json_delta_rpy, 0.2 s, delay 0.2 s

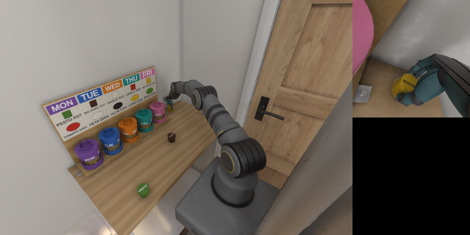R 637 -319 912, 0 0 -100, 87 -50 0, 39, tips 13 12 105, 18 63 105, 4 65 105. Base. Camera 2 372 1486, 53 -62 -58, -77 -64 -2

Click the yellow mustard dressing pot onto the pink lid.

{"arm": {"position": {"x": 0.1, "y": -0.1, "z": 13.2}, "grip": 0.23, "thumb": {"thumb_x": 0.1, "thumb_y": 1.5, "thumb_z": -1.3}, "index": {"index_x": -0.3, "index_y": -2.3, "index_z": -0.5}, "middle": {"middle_x": -0.3, "middle_y": -2.8, "middle_z": -0.5}}}
